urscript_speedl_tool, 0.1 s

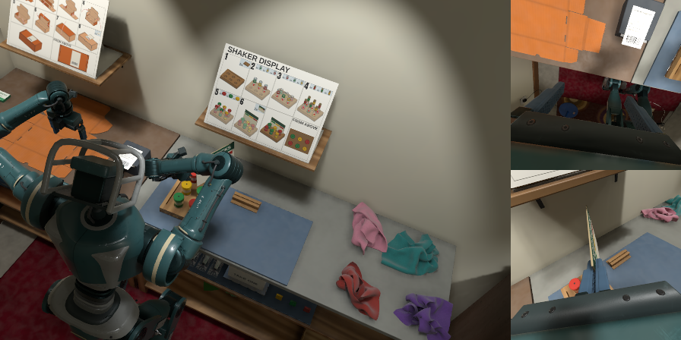R -52 1302 1076, 70 48 52, 63 -8 -77, 2. L -527 1264 1138, 0 100 0, 92 0 -39, 110. Base. Camera 1566, 9 77 63, 99 -12 0

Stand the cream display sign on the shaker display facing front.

speedl(in_tool([-0.022, -0.053, -0.102, 0.56, 0.09, -0.40]), a=5) # right
rq_move(255) # right
speedl(in_tool([0.000, 0.000, 0.000, 0.00, 0.00, 0.00]), a=5) # left
rq_move(0) # left
set_base([0.000, 0.000, 0.00])
